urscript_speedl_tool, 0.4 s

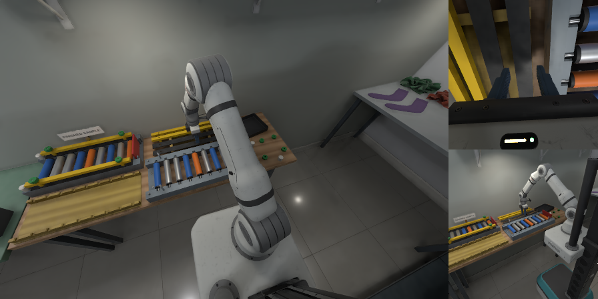R -165 673 606, 0 100 0, 32 0 -95, 43. Base. Camera 740, 0 79 61, 100 0 0

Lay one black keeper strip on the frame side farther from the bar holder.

speedl(in_tool([-0.022, 0.000, 0.073, 0.00, 0.00, 0.00]), a=5)
rq_move(155)
set_base([0.000, 0.000, 0.000])
